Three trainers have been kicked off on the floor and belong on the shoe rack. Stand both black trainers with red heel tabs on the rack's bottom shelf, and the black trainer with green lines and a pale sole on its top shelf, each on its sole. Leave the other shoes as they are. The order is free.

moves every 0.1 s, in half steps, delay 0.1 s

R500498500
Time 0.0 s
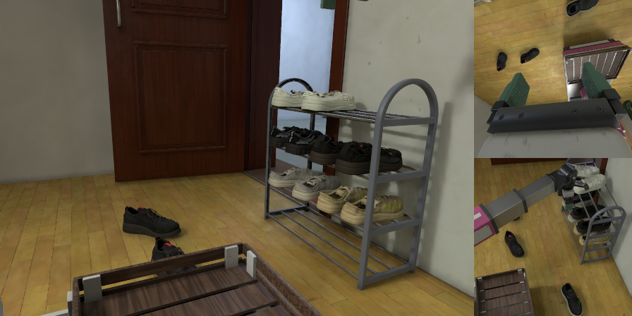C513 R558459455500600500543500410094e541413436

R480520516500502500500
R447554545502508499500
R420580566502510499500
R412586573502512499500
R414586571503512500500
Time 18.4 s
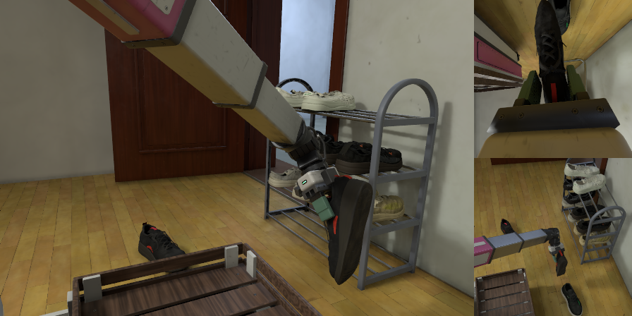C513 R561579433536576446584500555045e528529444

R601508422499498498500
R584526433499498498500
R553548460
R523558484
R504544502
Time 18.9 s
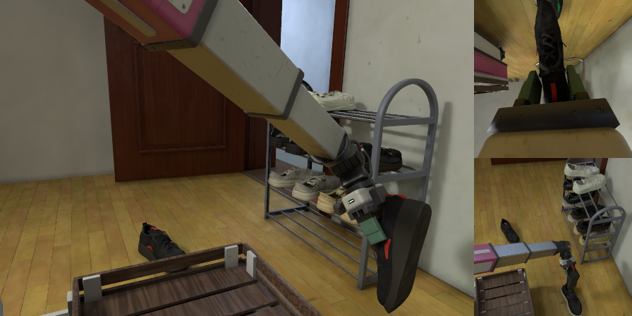C513 R581585417536576446583500556045e548534428

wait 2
R500496500
hold
R500496500497500500500
R500500503500500500500
R496520508509500505500
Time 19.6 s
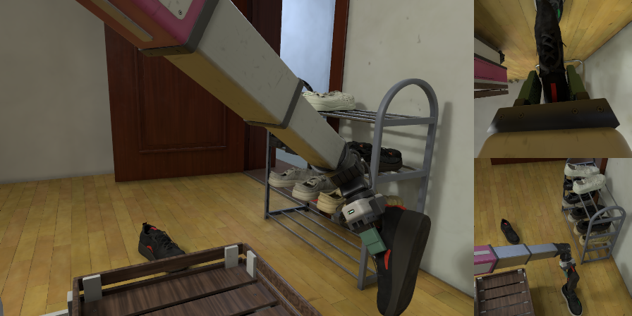C513 R581589417536576446583500556045e548540428

R494540512519498511500
R494546512519498511500
R498538507
R498530501504500502500
R498524501
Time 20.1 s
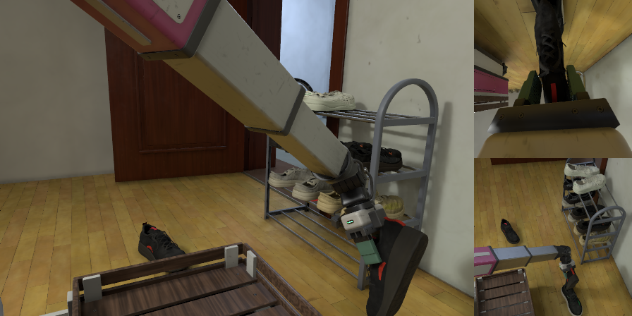C513 R581598420532583455582499557045e549544427

R498520504500502500500
R496516511
R492508522500504500500
R486500534500506500500
R482496545500508500500
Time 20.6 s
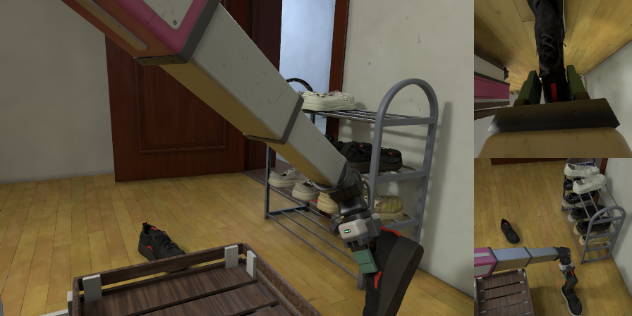C513 R579604422531584455583499555045e549549429

R480498552500508500500
R479498560503510500500
R476498566501510502500
R472498571501510502500
R473498572500508500500
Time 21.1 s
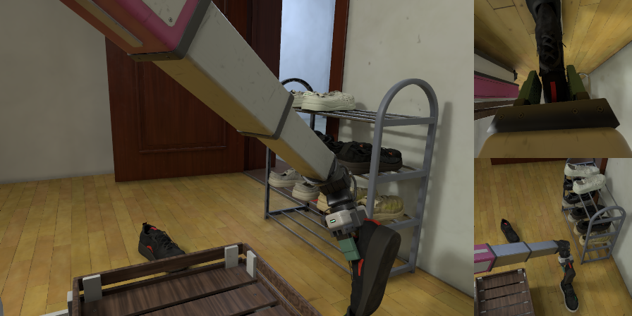C513 R574603435528583452587499549045e547550442

R473498575503508500500
R473498572503506500500
R473496572500506500500
R473498572501506502500
R473498575504504502500
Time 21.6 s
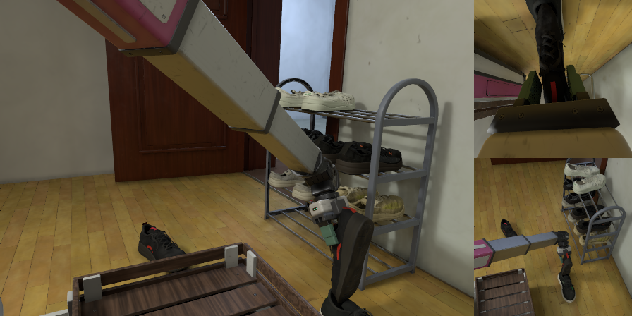C513 R568603453525583450590499543045e542550460

R474498570503504500500
R472498571
R473498572501504502500
R473498575
R474498577
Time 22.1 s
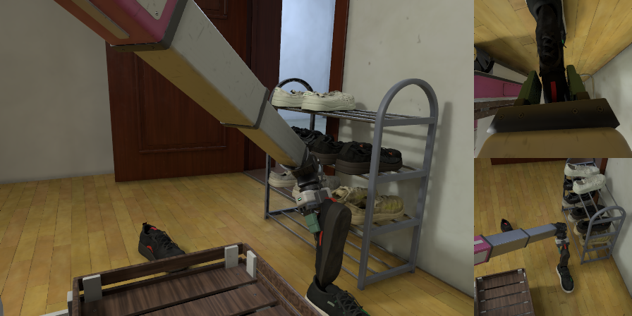C513 R561603471523582448592499540046e537551478

R473498572503502500500
R472498574
R473498572
R472498574
R474496570503502500500
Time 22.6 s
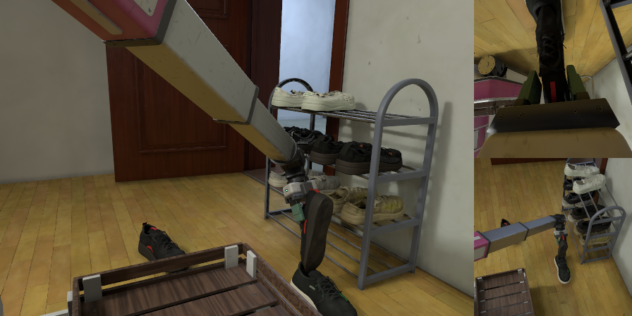C513 R554604490522583449592499538045e532551495

R473494572
R473496575
R473496572
R472496571
R472496571500502500500
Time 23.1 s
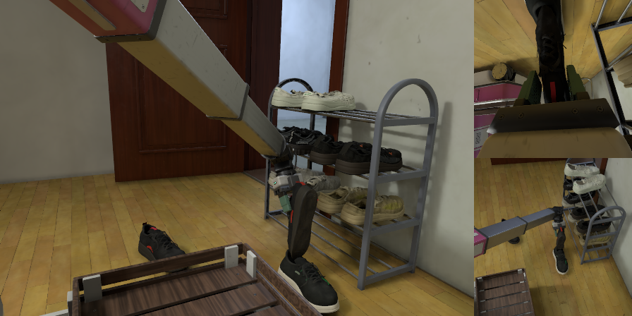C513 R547604508521584450593499537045e526551512

R473496572
R475498574
R475496574
R476490566
R484464538
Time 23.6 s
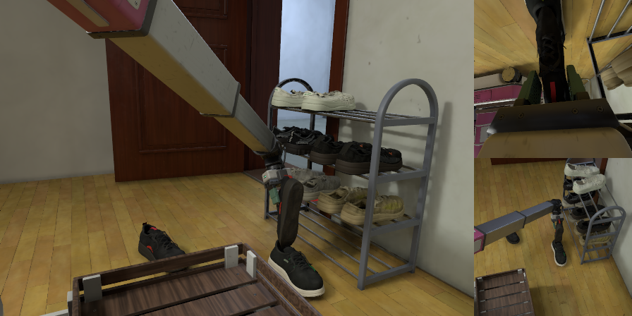C513 R540603526521583449593499537045e521552530

R498434504
R508416481
R508420478
R506446485
hold
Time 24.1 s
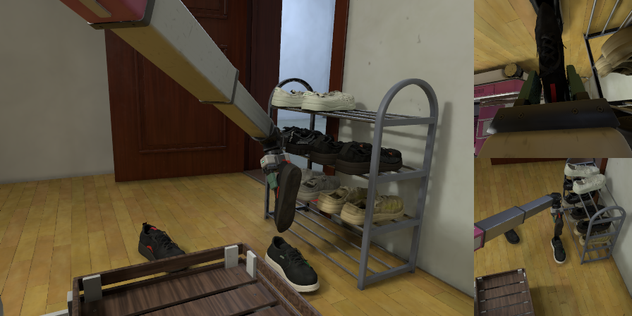C513 R539590529521584450593499537045e520539532

hold
hold
R500496500
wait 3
R487508513514518504500
R473518527529534510500
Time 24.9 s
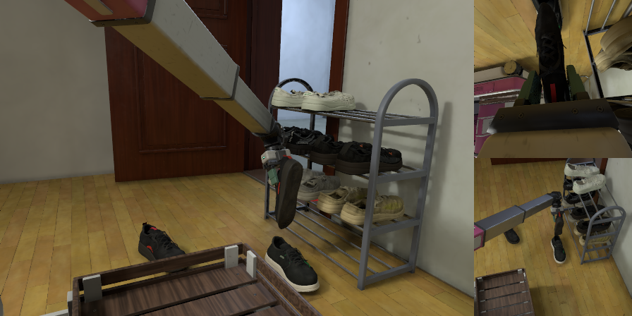C513 R539587528520584450593499536045e520537531

R467522536539544510500
R470520536539544507500
R473520537541544503500
R473520537542544502500
R475520536542544498500
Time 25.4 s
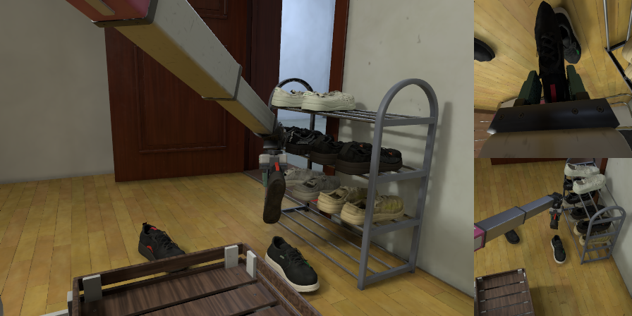C513 R532594537501597478600499499045e522537527

R479522537540546496500
R484526541539544492500
R490528542540544489500
R495530545539544484500
R500534548536544481500
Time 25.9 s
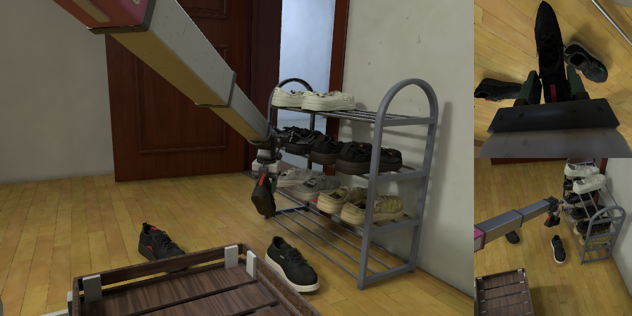C513 R527601548506599512592500460045e516542521

R507540551534544478500
R513544551533544477500
R520546553533544474500
R521550555529544472500
R524552555526544469500
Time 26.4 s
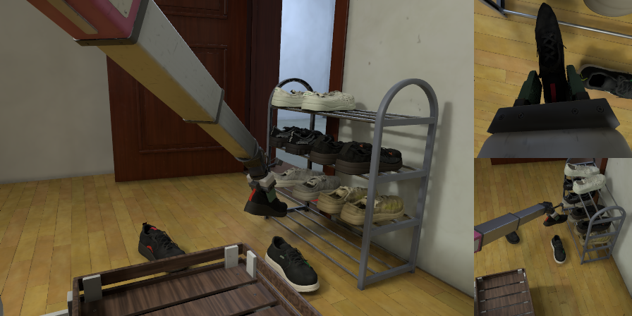C513 R530613561535588533569499428045e506557523

R529552556523542468500
R541552554518536471500
R556546555514528476500
R567536546509516485500
R567526536
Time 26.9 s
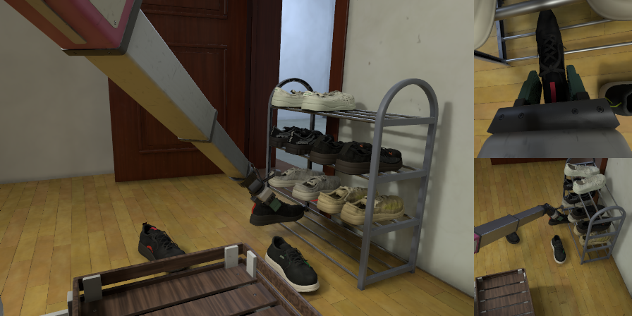C513 R540627575564571531544499410045e501578537

R545512518
R516502508
hold
hold
hold
R519508508499500498500
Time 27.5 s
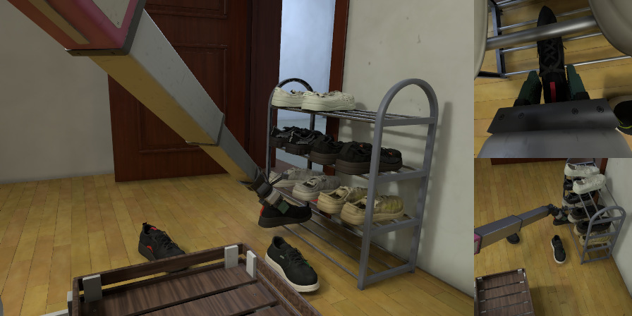C513 R548629578565570530543499410045e509583542

R537520517498500497500
R543524519
R535518515500500497500
R527514512
R520512509500500500540
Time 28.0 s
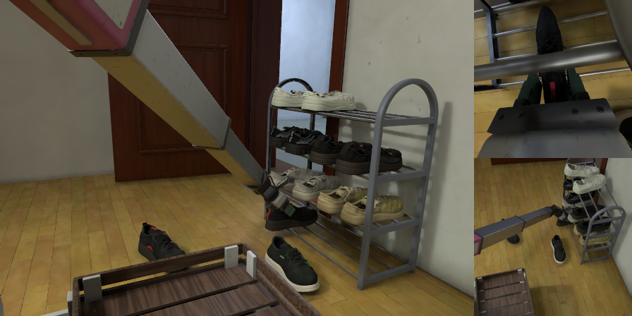C513 R556635582566569530543498410045e515588546

R512506506500500500540
R504498502500500500540
R500496500500500500534
hold
R500498500
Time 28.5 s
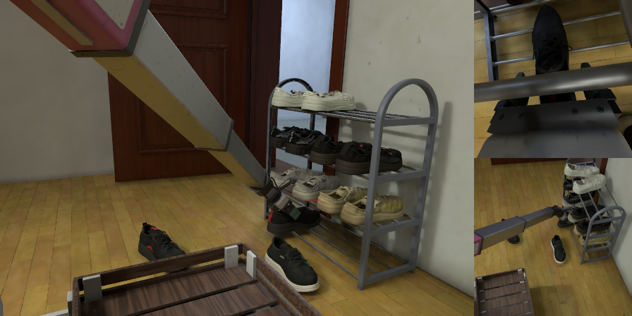C513 R558636583566569529543498410094e518590548

hold
hold
R495494497
R473482486496500508500
R446472474494500518500
R424482463490502529500
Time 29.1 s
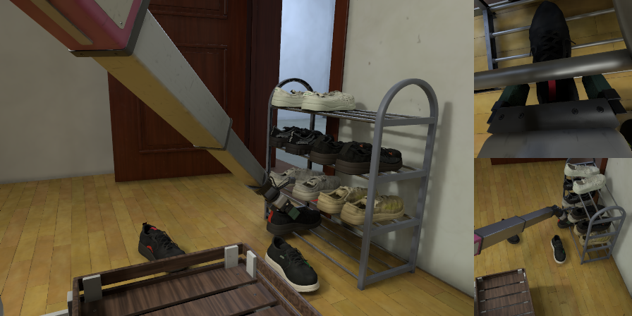C513 R555634581564572528543498410093e516588547

R417504456486502537500
R414522456482500542500
R415530458484500541466
R433538467486500534500
R457542478490500523460
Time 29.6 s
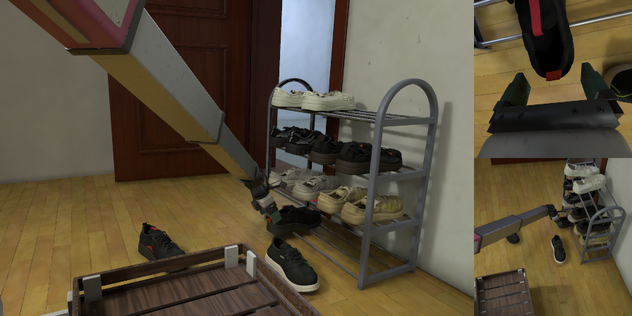C513 R534638571538591518542500409073e508581541

R488530494496500511472
R512512506500500500500
R532498515507500487500
R545496521511500476500
R549496523515500470500
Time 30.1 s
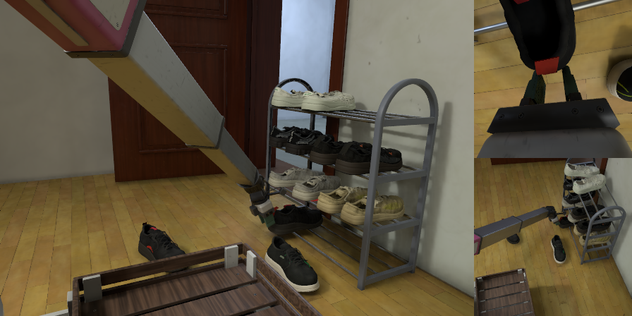C513 R534643571537591518543500410031e509586541

R549496523513500472500
R542496520509500480500
R534496517
R520496509
hold
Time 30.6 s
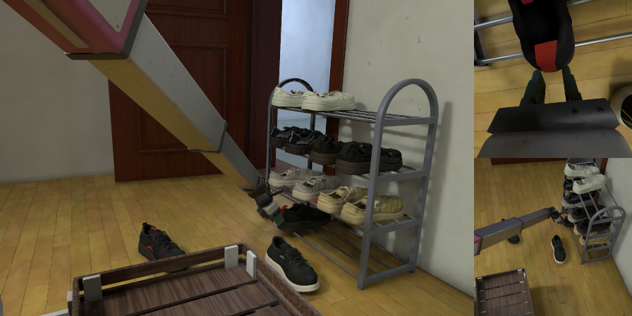C513 R544643576552582524543500409032e511590543

hold
hold
R472484484500500500503
R444468468500500500526
R429438452
R438418442500502500540
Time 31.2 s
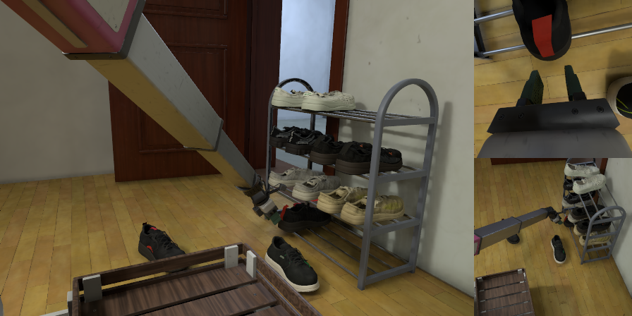C513 R538639572552582524543500409054e507588540

R456410425498516504500
R476422412497532510503
R500452413496546514500
R517480422497554515500
R528496429498558517500
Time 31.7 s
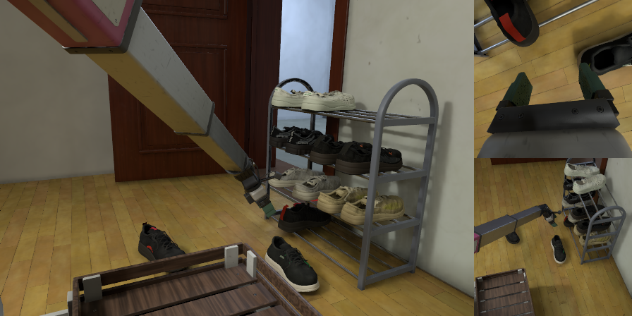C513 R531622552550586510520500402083e498569527

R528500432499560518504
R526500433501560517500
R527500435504558517500
R528500432504558517500
R526500433505558516503
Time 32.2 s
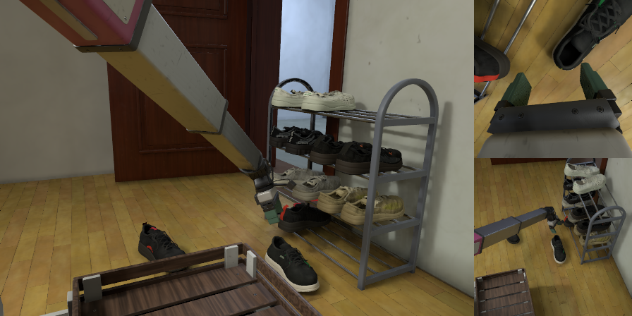C513 R538623535536593489469501405087e510566521

R527500435507558515500
R526500436510558515500
R527500438511558514500
R525500439513558513504
R525506439513556510500
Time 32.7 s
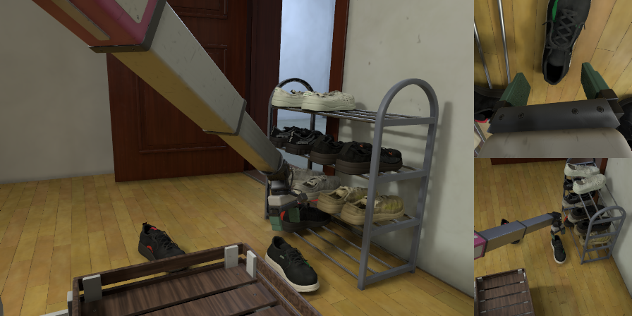C513 R544624519516597483426500432094e525564509

R524518443512552508500
R517546461509536505500
R509568480505520503500
R503554495
hold
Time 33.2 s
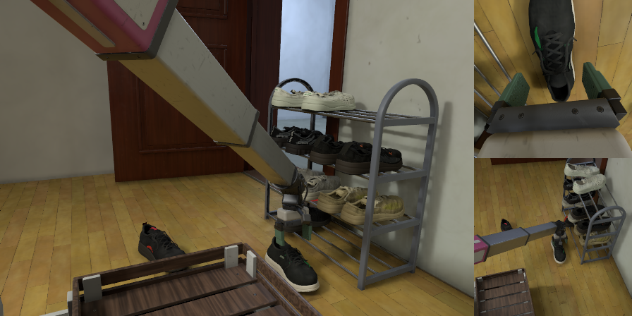C513 R549634509505599487408500460094e535571496

R500500500
R499498498
hold
hold
R496518498496500498500
R492536496495500497500
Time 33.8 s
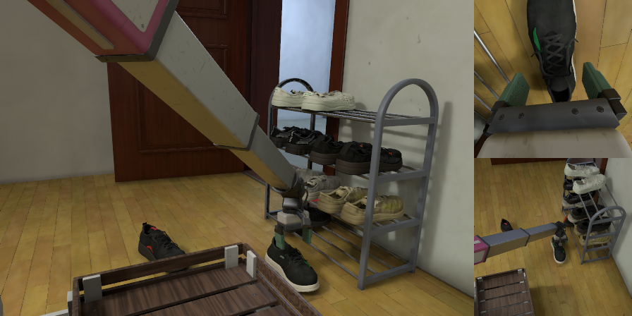C513 R549635509505599487408500460094e535574496

R493542495
R498532497497500500500
R500526500
R500524500
R500524500
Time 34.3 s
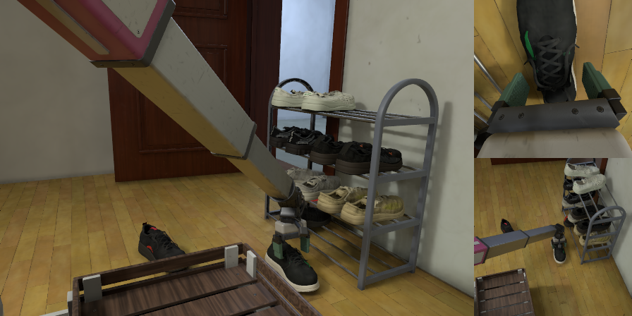C513 R547644508507598484408500460094e533583498

R500524500
R500524500
R502520499
R500512500
R500502500
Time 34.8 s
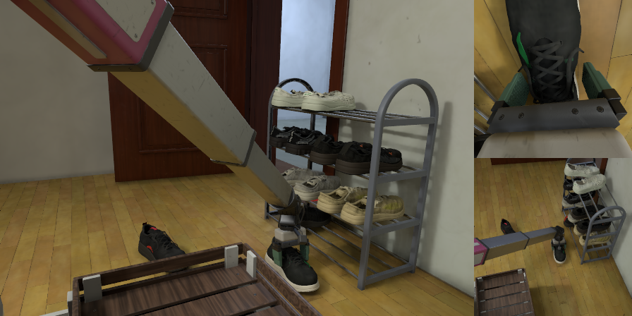C513 R547651508507598484408500460094e534589498

hold
R500496500500500500460
R500496500500500500460
R500498500500500500460
R500498500500500500490
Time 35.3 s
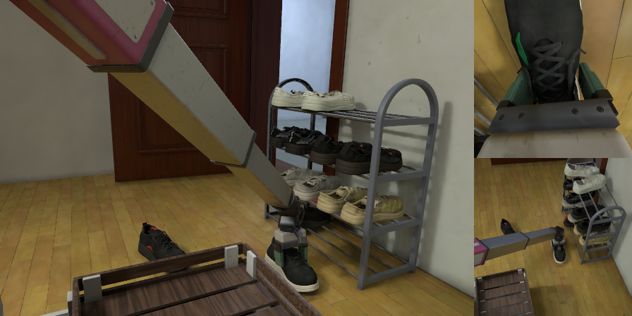C513 R547651508507598484408500460081e533589498

R500500500500500500490
R500500500501500502490
R500500500501500502490
R500500500500500500490
R500500500500500500490
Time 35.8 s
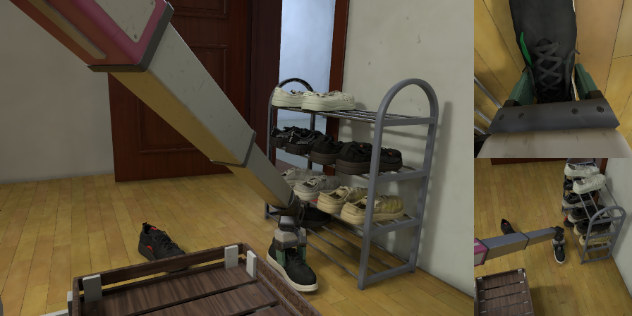C513 R547651508507598484408500460067e533589497

R500500500501500502490
R500500500501500502490
R500500500500500500490
R500502500500500500490
R500502500500500500490
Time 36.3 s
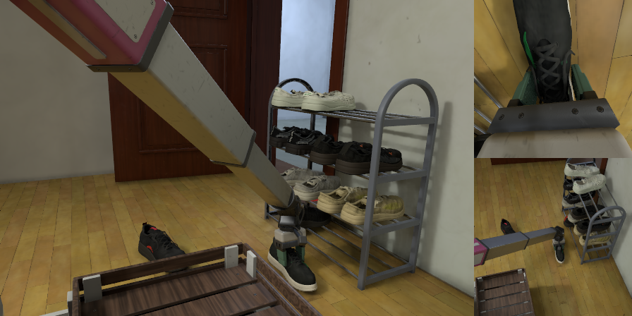C513 R547651508507598484408500460058e533589498

R500502500501500502490
R500502500501500502490
R500502500501500502490
R500500500500500500490
R499500498500500500490
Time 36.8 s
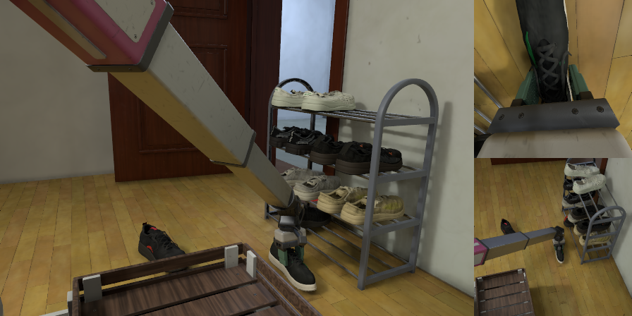C513 R547651508507598484408500460051e533589498

R500500500500500500490
hold
R500490500
R500470500
R500442500
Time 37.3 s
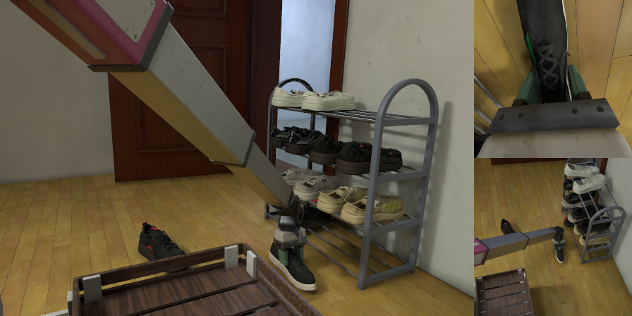C513 R547651508507598484408500460048e533589498

R500414497501498502500
R495394491500492500500
R491380482500484500490
R486370473500476500500
R483366462500468500500
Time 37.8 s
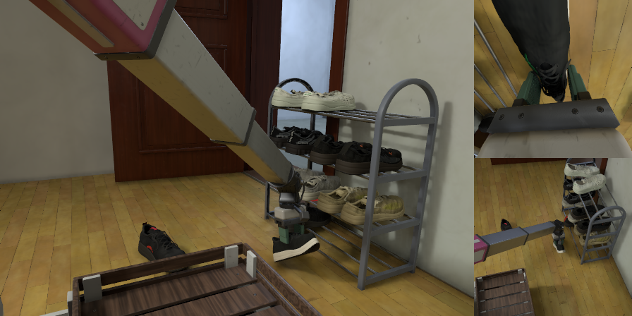C513 R546627506508599485412500453047e532569495

R480360459500464500500
R478362456500462500500
R479360458500462500500
R479362458500462500500
R480360459499464498500
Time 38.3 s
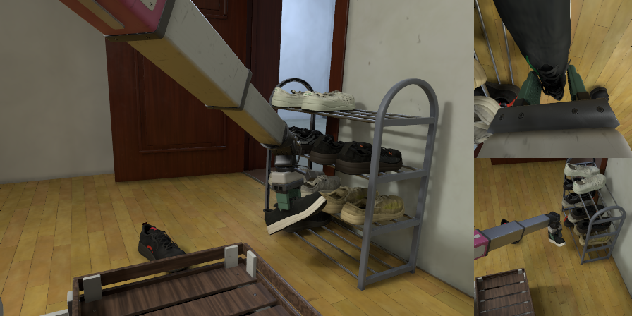C513 R541593496512599488431500428046e524537483

R480360459499464498500
R480362459500464500500
R480362459500462500500
R489360467500460500500
R501358479500458500500
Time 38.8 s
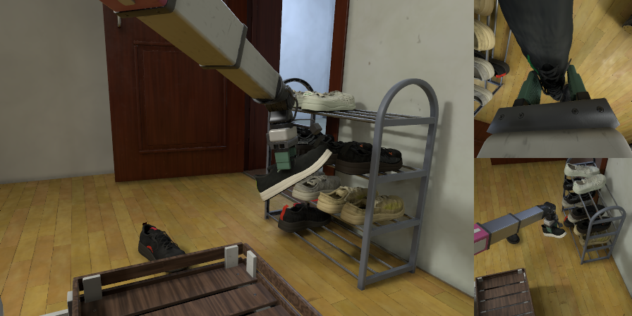C513 R536559485516598493458500409046e517505469

R520360499500454500500
R539364520500450500500
R558376544500450500500
R573392559500452500500
R583410572502456499500
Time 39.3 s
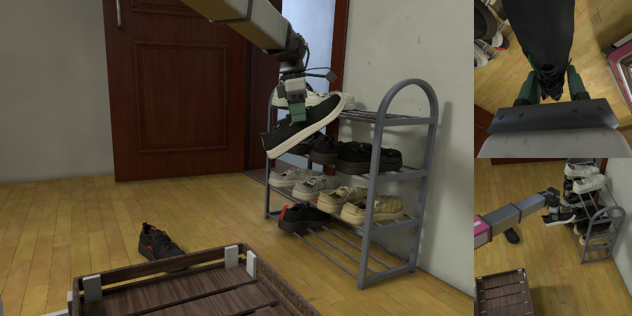C513 R544526489517599500498500400046e521475467

R591422579502458499490
R595432580502462499490
R598440578500464500490
R599452572499470498490
R600466568499476498500
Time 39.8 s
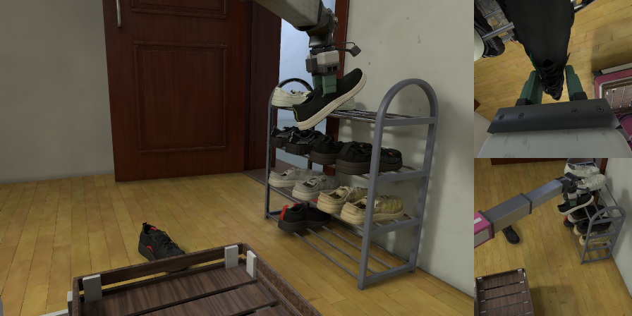C513 R567508509516599505533500405041e543459483

R602480564502484499500
R606494556502492499490
R604506550502496499500
R603514549
R583512536
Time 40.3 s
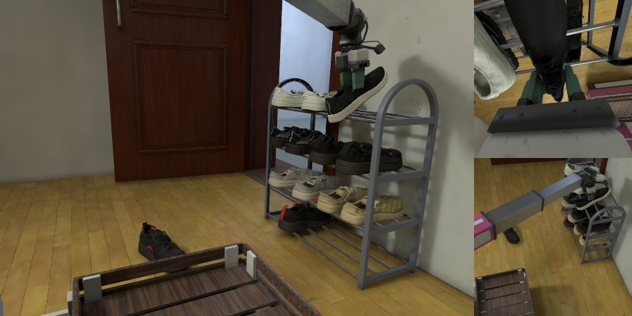C513 R593507524515599507543500409039e568456499

R545504518502502499490
R510496503502500499490
R498494497502500499490
R499496498500500500490
hold
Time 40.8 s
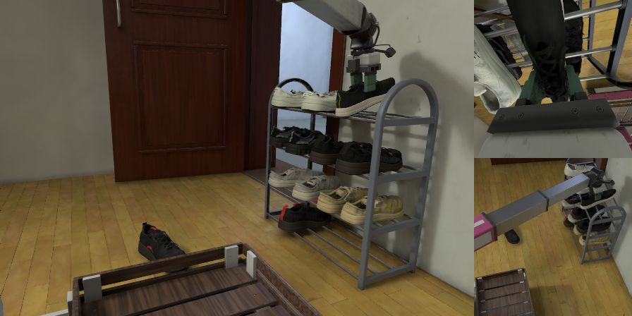C513 R601508528516598508542500409042e578458504

hold
hold
R502498499496500511500
R504502499495502522500
R507504502492502529500
R507506502492502529500
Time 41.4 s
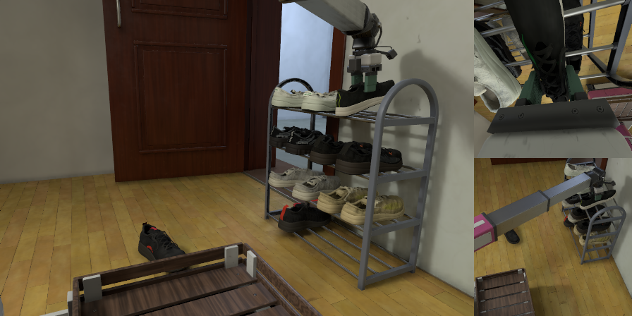C513 R601509528508600505542501409042e582458505

R506508501491500527500
R506512501493500523500
R503516500
R502518499499500506540
R499510498501500502540
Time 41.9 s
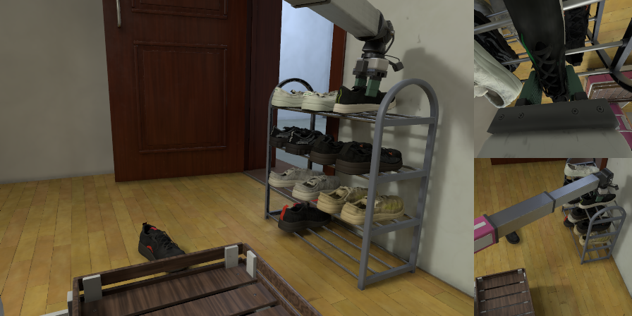C513 R603513528488599499541504409042e593462509

R500500500500500500540
R500496500500500500519
hold
hold
hold
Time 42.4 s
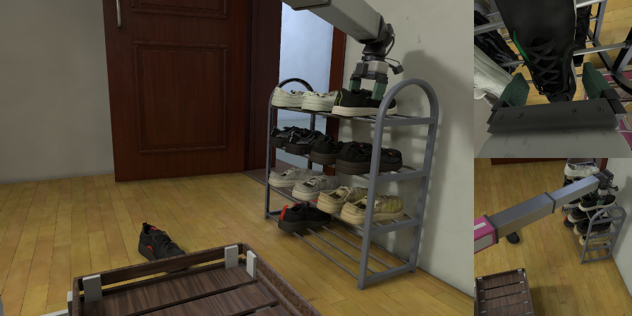C513 R602514528487599499540505409094e593463509

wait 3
R495466494
R486434488
R464416477
R441428468
R410452454
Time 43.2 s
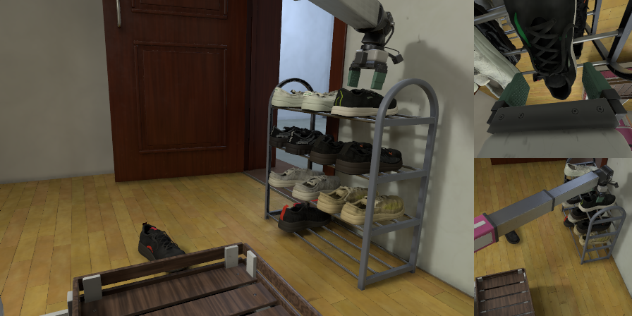C513 R599504526487599499541505409094e590454507

R387474445
R372492439
R370498440
R368508447500504500500
R367520452499506498500
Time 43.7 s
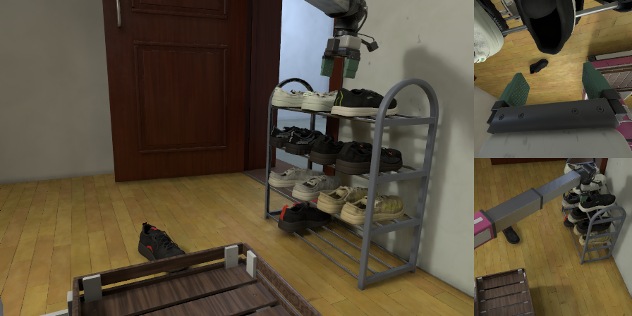C513 R571498513487599499540505409094e563448493

R367536465500512497500
R372548474500516497500
R379564489500520497500
R385578500499524496500
R395590512498528494500
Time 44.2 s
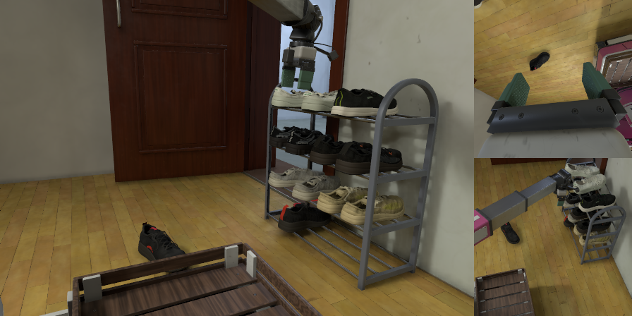C513 R539508505490599500530503405094e531457483

R399596521498530494500
R403598526498530494500
R405598525498530494500
R406600524498530494500
R405600525498530494500
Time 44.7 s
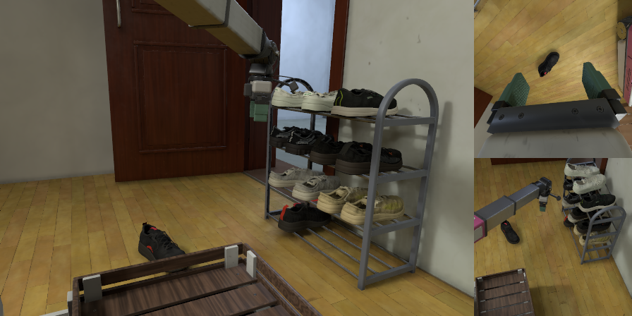C513 R513533510496600500505500400094e505479488

R403598526498530494500
R405598525496530495500
R406600524496530495500
R405600525496530495500
R405598525496530495500
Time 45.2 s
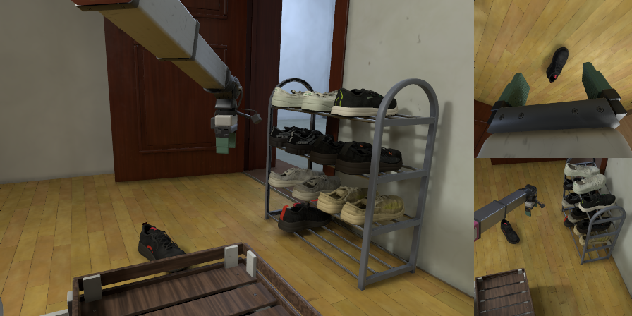C513 R489559517501600497479497402094e481503495

R405598525495530497500
R405600525495530497500
R405600525495530497500
R403600523495530497500
R402598524495530497500
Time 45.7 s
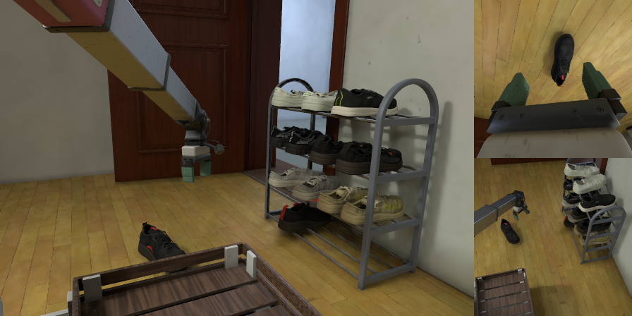C513 R464586523504600492454495411094e458527504

R402598524494530499500
R405598525494530499500
R411600523494528499500
R424600520494524499500
R450598511497516500500
